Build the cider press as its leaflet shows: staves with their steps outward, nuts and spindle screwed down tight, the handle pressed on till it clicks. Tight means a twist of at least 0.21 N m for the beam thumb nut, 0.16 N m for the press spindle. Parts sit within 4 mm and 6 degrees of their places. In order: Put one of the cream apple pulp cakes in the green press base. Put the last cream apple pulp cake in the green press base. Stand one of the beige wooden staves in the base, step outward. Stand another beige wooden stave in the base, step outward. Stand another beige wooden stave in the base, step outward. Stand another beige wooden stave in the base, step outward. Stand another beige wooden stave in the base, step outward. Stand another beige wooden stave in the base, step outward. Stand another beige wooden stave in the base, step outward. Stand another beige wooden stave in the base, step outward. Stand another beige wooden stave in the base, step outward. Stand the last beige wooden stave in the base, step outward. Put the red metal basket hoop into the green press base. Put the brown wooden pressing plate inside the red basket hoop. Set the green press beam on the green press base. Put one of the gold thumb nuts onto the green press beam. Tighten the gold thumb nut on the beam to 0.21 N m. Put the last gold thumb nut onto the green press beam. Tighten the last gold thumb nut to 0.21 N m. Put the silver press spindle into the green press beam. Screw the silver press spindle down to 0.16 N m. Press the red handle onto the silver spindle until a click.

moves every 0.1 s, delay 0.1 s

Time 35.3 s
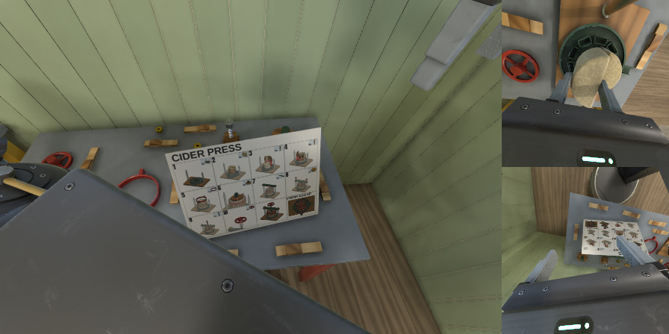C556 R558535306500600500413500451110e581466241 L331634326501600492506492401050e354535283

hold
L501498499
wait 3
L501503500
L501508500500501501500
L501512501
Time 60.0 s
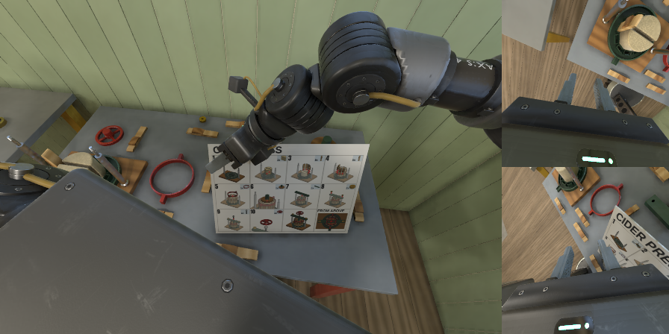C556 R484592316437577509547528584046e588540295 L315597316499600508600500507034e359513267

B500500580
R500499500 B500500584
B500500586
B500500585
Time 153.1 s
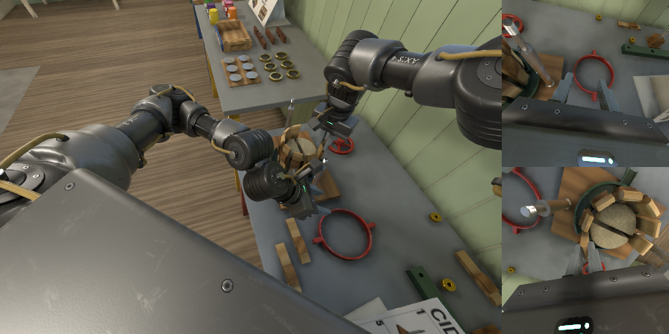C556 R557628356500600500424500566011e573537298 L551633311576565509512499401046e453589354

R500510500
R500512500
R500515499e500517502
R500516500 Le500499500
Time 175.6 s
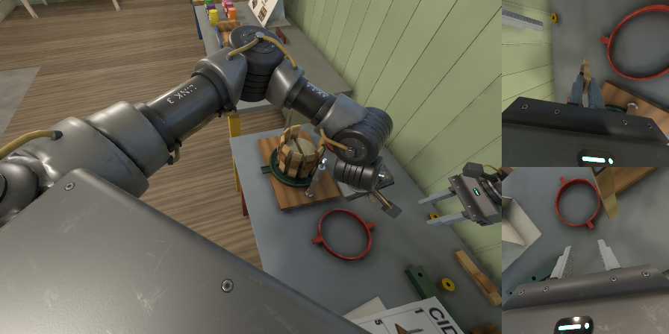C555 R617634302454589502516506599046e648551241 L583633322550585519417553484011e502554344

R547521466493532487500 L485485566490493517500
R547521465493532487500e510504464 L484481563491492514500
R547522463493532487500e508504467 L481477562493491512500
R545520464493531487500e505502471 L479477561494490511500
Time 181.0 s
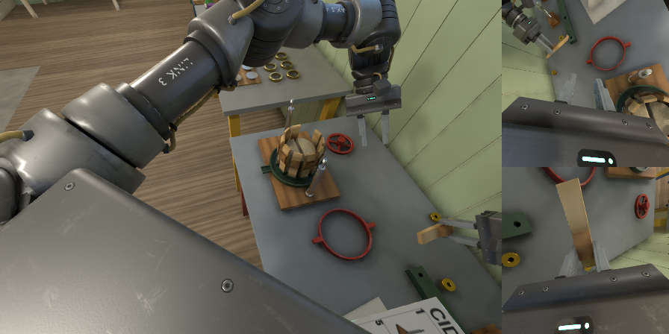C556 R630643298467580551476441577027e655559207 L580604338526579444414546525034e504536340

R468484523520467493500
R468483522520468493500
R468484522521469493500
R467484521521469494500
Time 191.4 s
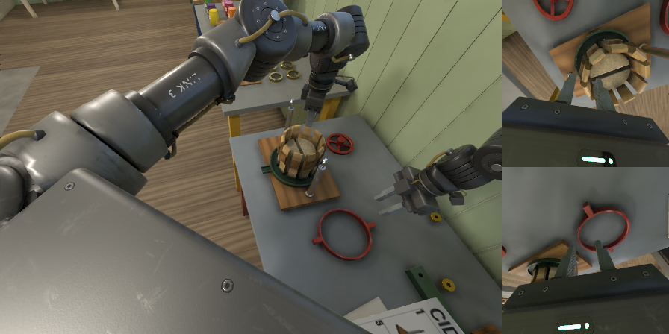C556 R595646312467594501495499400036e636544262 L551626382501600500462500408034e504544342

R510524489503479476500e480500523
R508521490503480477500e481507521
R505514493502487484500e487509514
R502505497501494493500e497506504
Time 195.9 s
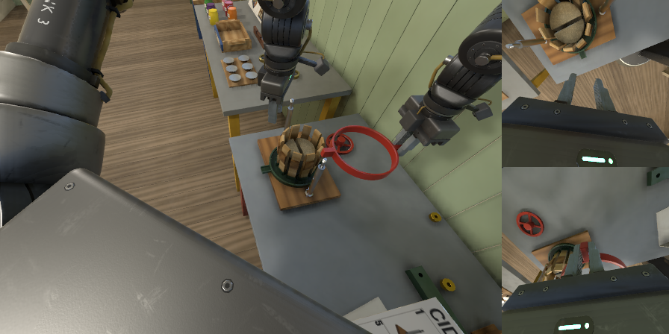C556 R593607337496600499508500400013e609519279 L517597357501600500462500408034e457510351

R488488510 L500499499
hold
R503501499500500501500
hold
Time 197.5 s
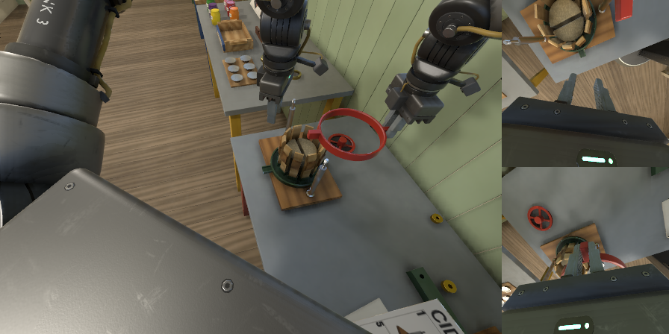C556 R587600343500600500505500400013e599516284 L517597357501600499462500408034e457510352

B500500555
R496499501 B500500550
B500500535
R503499498
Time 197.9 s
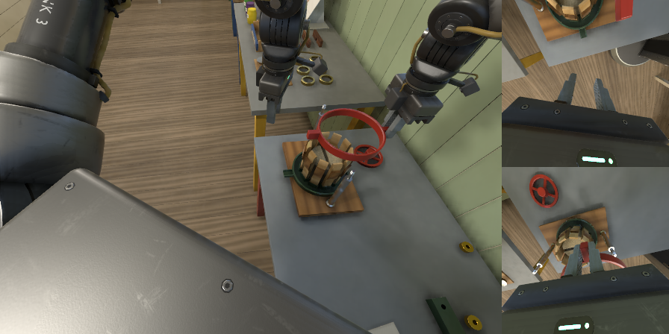C556 R587600343501600500505500400013e600516283 L517598356501600499462500408034e458510351

R505499497 L504499498
hold
hold
hold
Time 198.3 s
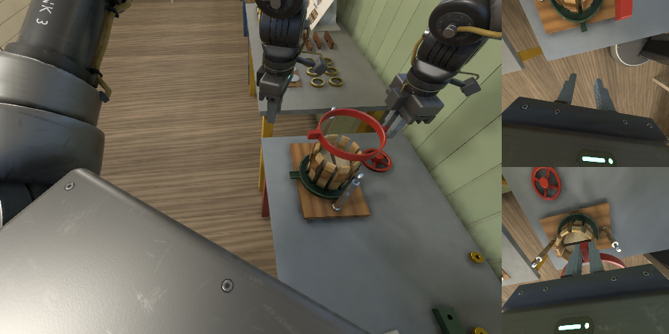C556 R587600343501600500505500400013e599516284 L517597357501600499462500408034e456510352

hold
hold
hold
hold
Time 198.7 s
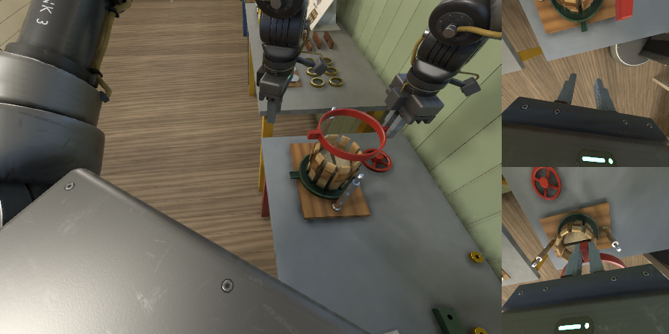C556 R587600343501600500505500400013e600515283 L517597356501600499462500408034e457510352

hold
hold
R505518512499501501500
R512536523
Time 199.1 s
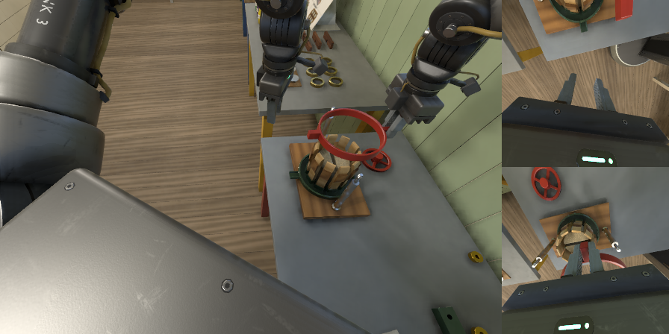C556 R587600343501600500505500400013e600515283 L517597356501600499462500408034e457510352

R517551533
R516549534501499500500
R511544524
R505535512
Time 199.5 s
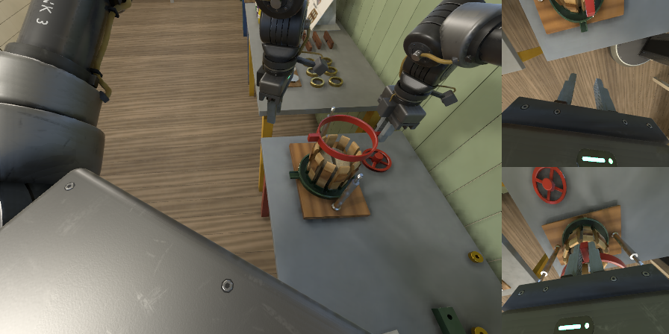C556 R592616353500600499504499400013e592530292 L517598356501600499462500408034e457510351

R502521503
hold
R500501500
hold
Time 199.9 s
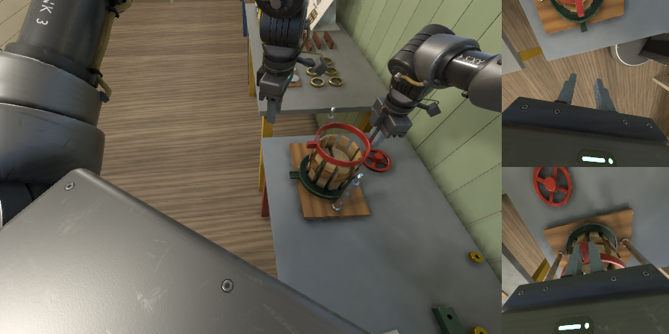C556 R594625357501600500504500400013e589539295 L517597357501600499462500408034e457510352

hold
hold
hold
R500498499
R500498499
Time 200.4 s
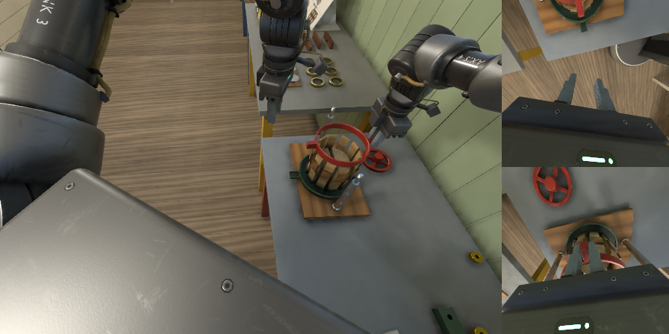C556 R594625356501600500504500400013e589539295 L517597357501600499462500408034e457510352

hold
R500499499
hold
hold
R501506499
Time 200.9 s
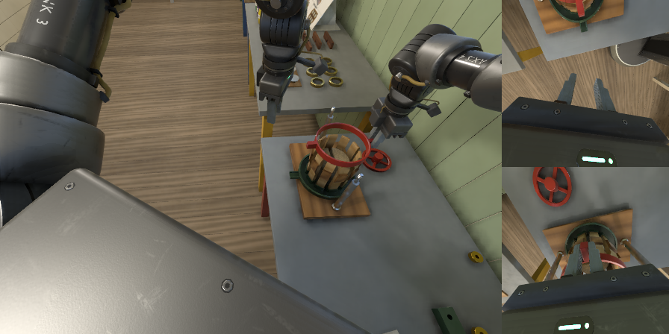C556 R594625356501600500504500400013e589538294 L517597356501600499462500408034e457510352

R502513499501499500500
R502516498
R501514499
R500513499
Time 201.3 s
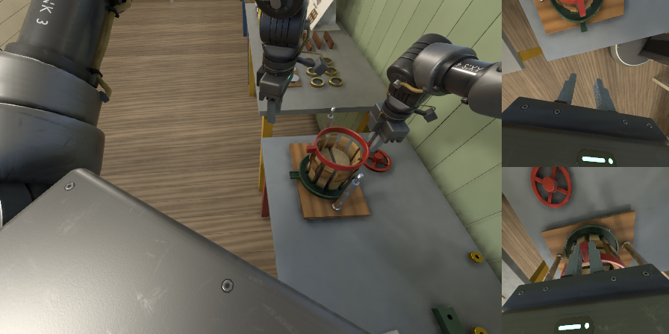C556 R595630356501600501505500400013e590541294 L517597356501600499462500408034e457510352

R500513500
R499514500
R500513500
hold
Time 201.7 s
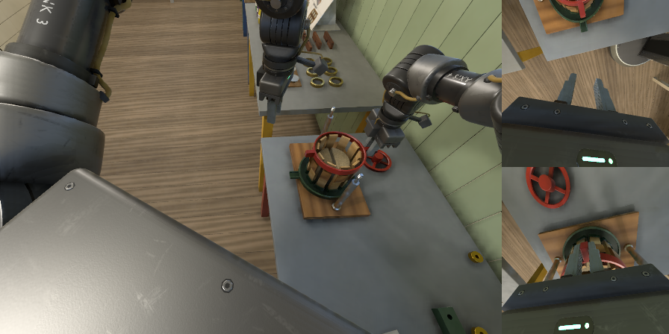C556 R595636356501600500505500400013e590545295 L517597356501600499462500408034e457510352

R500503499
hold
hold
hold
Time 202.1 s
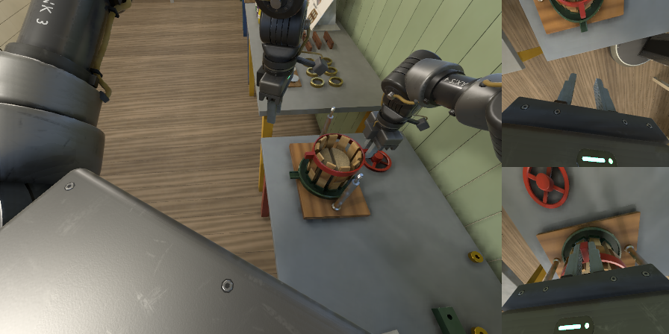C556 R595637356501600500505500400013e590546295 L517597357501600499462500408034e457510352

R500500501500500500523
hold
hold
hold
hold
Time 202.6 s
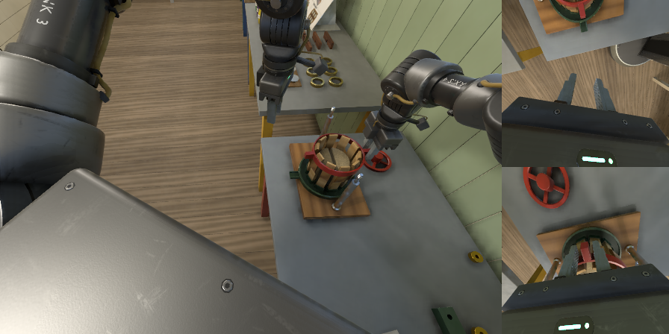C556 R595637356501600500505500400035e590546295 L517597357501600499462500408034e457510352

hold
hold
hold
R501481497500501500518
R505465491500503500500
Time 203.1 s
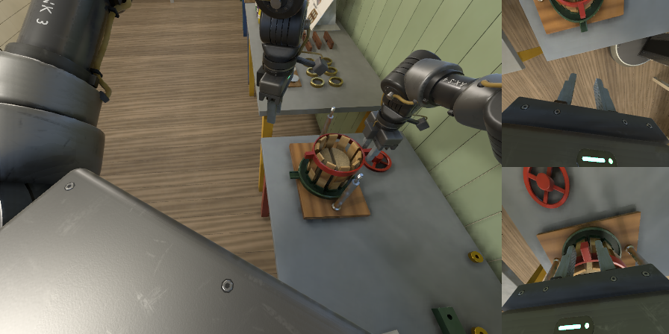C556 R595637356501600500505500400036e590546295 L517597357501600499462500408034e457510352

R516464473499507500500
R527481453498511500500
R535497441498514501500
R537506439498514501500
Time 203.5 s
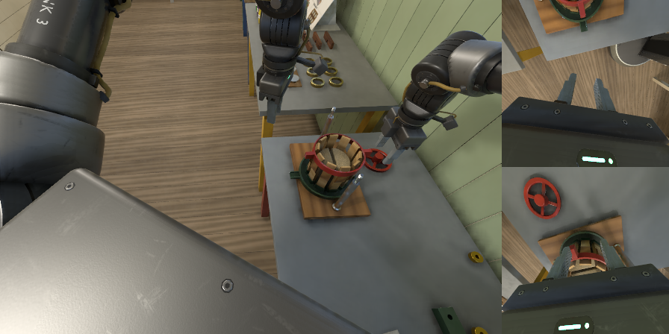C556 R602626344501600499495499400054e603535288 L517597357501600499462500408034e458510352

R536511439498514501500
R534512438498513500500
R533512438499513500500
R533511438499513500500
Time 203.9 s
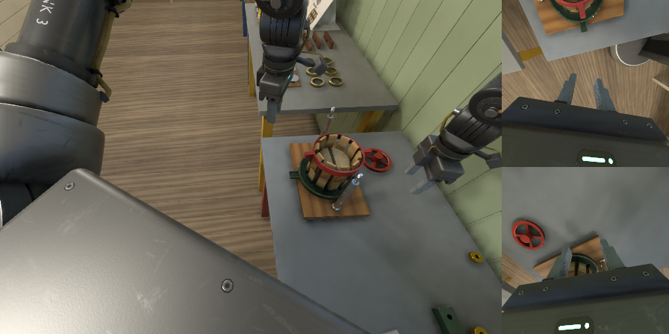C556 R616630318500600497475498403054e630533267 L517597356501600499462500408034e457510352

R533512439500513500500
R533512439500513500500
R532512439500512500500
R532511439500512499500
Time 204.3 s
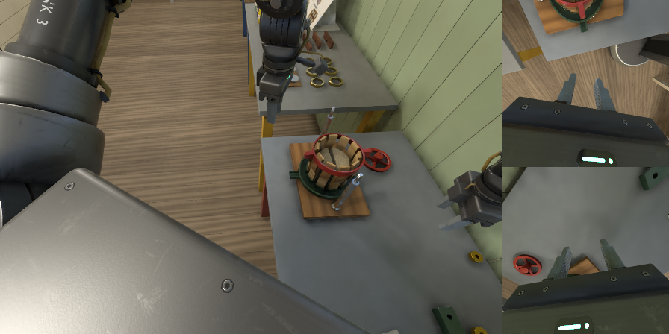C556 R627634298500600498461498408054e642535251 L517597357501600499462500408034e457510352

R532510439501512499500
R532509439501513499500e523518432
R532508438501513499500e518517429
R533507437501513499500
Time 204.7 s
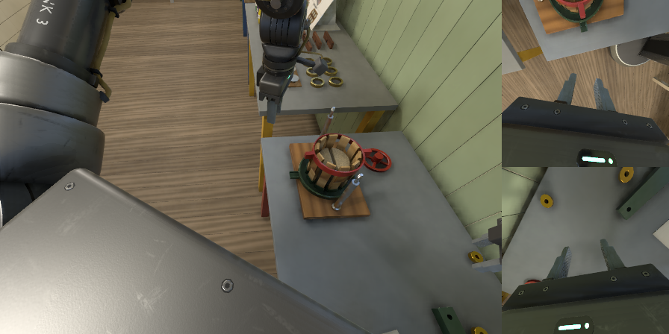C556 R639638275501600499446500416054e652539227 L517597357501600499462500408034e457510352

R533506438502512498500
R532505438502512498500
R531504437502512497500
R531504437502513497500
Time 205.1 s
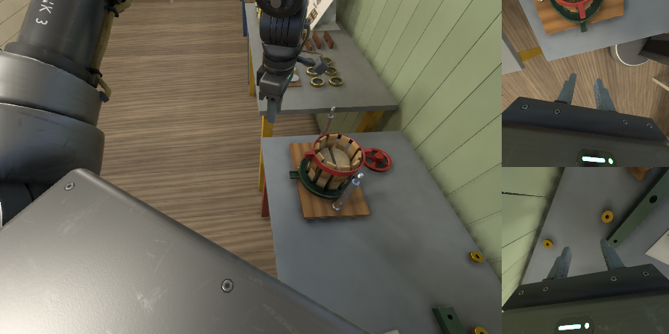C556 R651640251503600502433503425054e655545199 L517597357501600499462500408034e457510352

R531504437502513497500
R530504437502513497500
R527503435502512497500
R523503434501512496500e471518439
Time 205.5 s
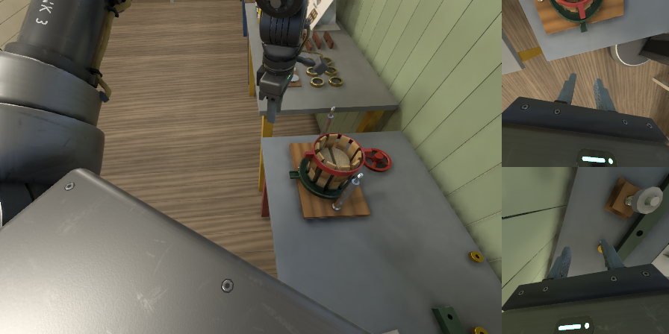C556 R663642227507600504422508438054e649552171 L517597357501600499462500408034e457510352

R516503432500512497500e469508445
R509503431499513498500e469496451
R499503431500514501500e467488454
R491503430500516503500e466484457
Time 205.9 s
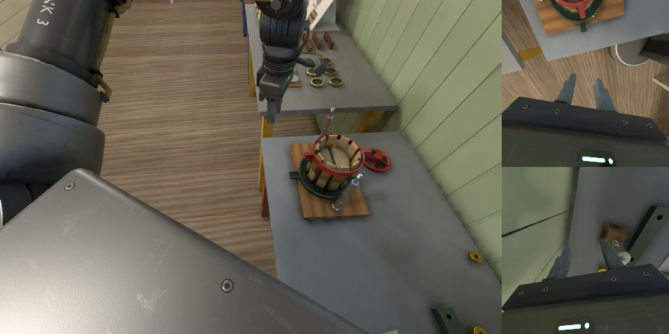C556 R668644201510599503413511452054e637557150 L517598357501600499462500408034e457510352

R486502430500517504500e463486459
R483503431499517504500e463491462
R481503432499516504500e461495466
R480503432499516504500e461494469
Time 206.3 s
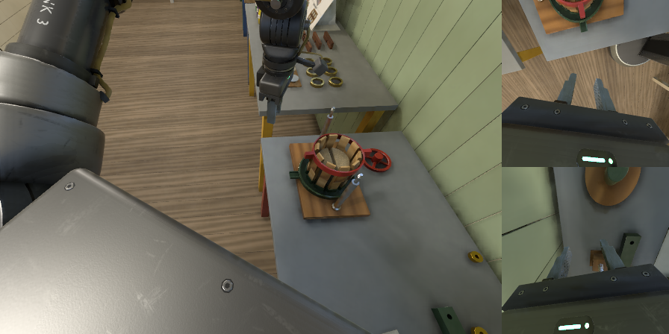C556 R663644174506600501404506472054e623551134 L517597357501600499462500408034e457510352

R480503432500517504500e461496473
R481502437500516504500e465496477
R487502457500511503500
hold
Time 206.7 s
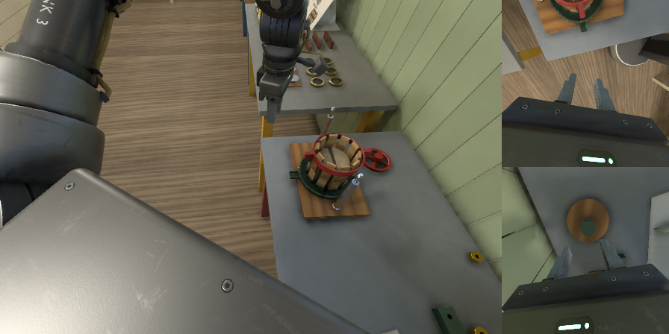C556 R655645150501600501400501492054e609550124 L517597357501600499462500408034e457510352

R500500497
hold
hold
hold
